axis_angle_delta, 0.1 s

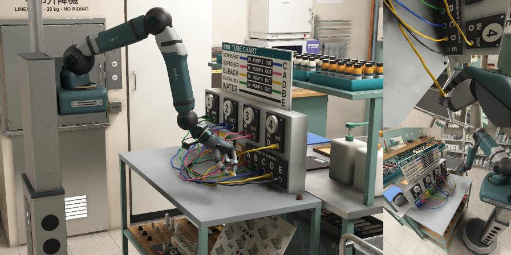R 483 -393 129, -2 -65 -76, 100 2 -4, 2, tips 17 35 124, 16 60 126, 7 45 62. Camera -392 -2022 707, 40 89 -22, 91 -41 0

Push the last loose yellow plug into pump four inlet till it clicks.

position: -1.2 2.0 2.4; rotation: -0.46 0.56 0.69 13.8; gripper: 0.0; thumb: 0.2 2.7 -1.1; index: 0.6 -2.8 -1.3; middle: 0.0 0.0 0.0
